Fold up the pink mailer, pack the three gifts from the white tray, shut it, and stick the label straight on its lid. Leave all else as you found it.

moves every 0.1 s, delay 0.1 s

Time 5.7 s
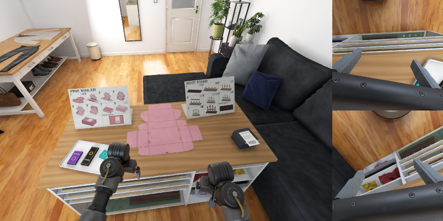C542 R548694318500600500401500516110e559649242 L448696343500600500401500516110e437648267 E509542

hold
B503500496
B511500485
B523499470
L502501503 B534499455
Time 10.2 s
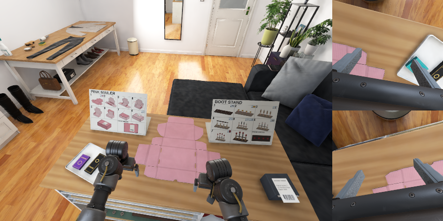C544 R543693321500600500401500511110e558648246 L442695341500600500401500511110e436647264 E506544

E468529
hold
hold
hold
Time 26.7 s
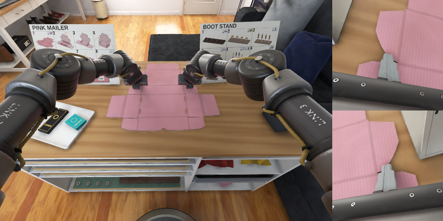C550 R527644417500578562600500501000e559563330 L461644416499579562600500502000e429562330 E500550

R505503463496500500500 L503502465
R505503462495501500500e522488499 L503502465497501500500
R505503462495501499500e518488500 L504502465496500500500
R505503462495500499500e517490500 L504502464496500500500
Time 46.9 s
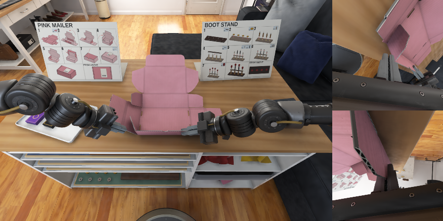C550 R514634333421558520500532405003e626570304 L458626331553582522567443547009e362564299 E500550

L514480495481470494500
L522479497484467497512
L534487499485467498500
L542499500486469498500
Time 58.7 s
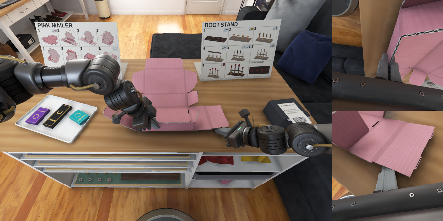C550 R552643341450565558576500565000e642567286 L489630336543589513498486599003e399562324 E500550

R479484501 L500516494509501501500
R475484500 L500516495508502501500
R472484500 L501511496505502501500
R470487500e481494526
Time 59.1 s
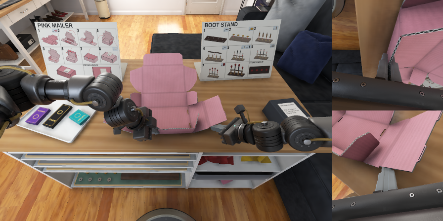C550 R544636342450565558576500565000e637565294 L489636334542586529498469595003e399569323 E500550

R468490501e476494529
R469492501e476494528
R471493500e476494526
R477495499e478494521
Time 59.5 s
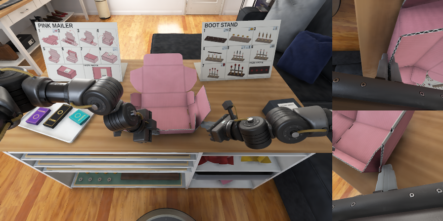C550 R532632342450564558576500565000e627562305 L489636334542585531498467594003e399569324 E500550

R497499497495504503500
R516501494489509506500
R520501491482515509500
R513499491477519511500
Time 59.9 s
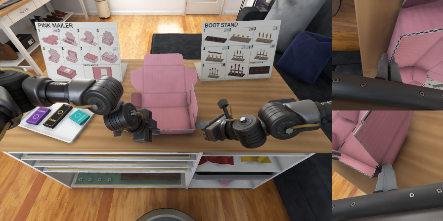C550 R533632340452568556581511557000e627557305 L489636334543585530498467595003e399569323 E500550

R505498492473521513500
R503496492471523514500
R504496492470524514500e496475502
R504495492470525514500e499478499
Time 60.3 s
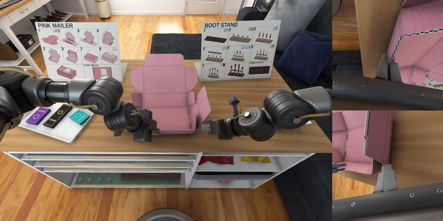C550 R535630336453578542588542520000e626547307 L489636334543585530498468595003e399569324 E500550

R504496492469525514500e504484495
R503495493470525514510e505489494
R503493494471526512507
R501489497472528508516
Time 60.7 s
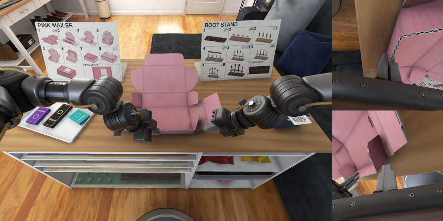C550 R537628333450582527578557474001e627542305 L489636334543585530498468595003e399569324 E500550

R497483502474530500500
R493477510477531491534
R491475521480531484500
R491479531481529482535e431455527
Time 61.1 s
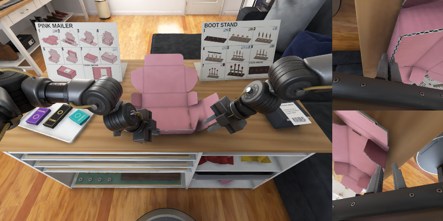C550 R536622333457589516555540427028e619532309 L489636334543585530498467595003e399569324 E500550

R492488543484526483500e434469524
R494499552487522486533e438490523
R495504556488519488500e439503522
R496506556489517489533e436509520
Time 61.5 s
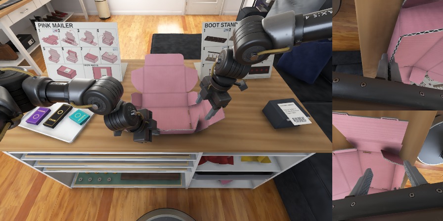C550 R533616349483598505529510405077e594520320 L489636334543585530498467595003e400569324 E500550

R496506552491515490500
R497506546492513491500
R497505537494511493500
R497503522497506496500
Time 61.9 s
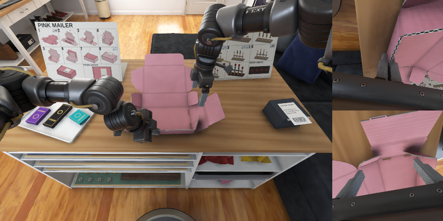C550 R531618370497600492507492401110e567525327 L489636334542585530498468595003e400568324 E500550

hold
hold
hold
R501514503
